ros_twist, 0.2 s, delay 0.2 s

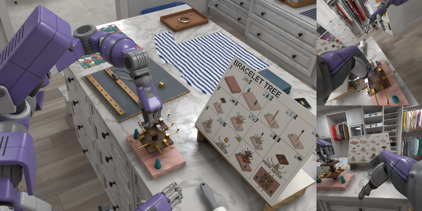R 474 -220 1043, 20 74 -64, 91 11 41, 96, tips 15 -12 123, 21 106 124, 4 106 125, -13 107 122. L 485 65 1073, -1 -1 -100, -38 93 -1, 0, tips 16 -36 124, 16 -59 125, 7 -45 63, -10 -43 56. Base. Camera 388 -826 1904, 11 76 -64, 99 -15 0

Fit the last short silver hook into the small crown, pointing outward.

right_twist: {linear: {x: 0.000, y: 0.000, z: 0.000}, angular: {x: 0.00, y: 0.00, z: 0.00}}
right_gripper: {position: 0.096}
right_thumb: {thumb_x: 0.000, thumb_y: 0.000, thumb_z: 0.000}
right_index: {index_x: 0.000, index_y: 0.000, index_z: 0.000}
right_middle: {middle_x: 0.000, middle_y: 0.000, middle_z: 0.000}
right_ring: {ring_x: 0.000, ring_y: 0.000, ring_z: 0.000}
left_twist: {linear: {x: -0.002, y: -0.001, z: -0.002}, angular: {x: 0.00, y: 0.00, z: 0.00}}
left_gripper: {position: 0.000}
left_thumb: {thumb_x: 0.000, thumb_y: 0.000, thumb_z: 0.000}
left_index: {index_x: 0.000, index_y: 0.000, index_z: 0.000}
left_middle: {middle_x: 0.000, middle_y: 0.000, middle_z: 0.000}
left_ring: {ring_x: 0.000, ring_y: 0.000, ring_z: 0.000}
cmd_vel: {linear: {x: 0.000, y: 0.000}, angular: {z: 0.00}}
